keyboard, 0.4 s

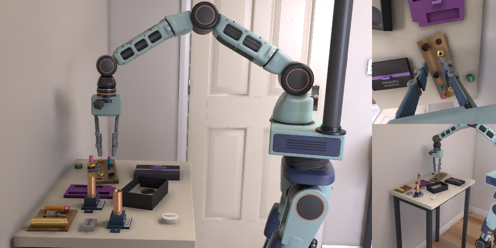R -252 397 1427, 0 100 0, -99 0 -13, 32. Base. Camera 498, 1 21 98, 100 -3 0

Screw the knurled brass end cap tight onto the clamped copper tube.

> a30 f9 w84 q20
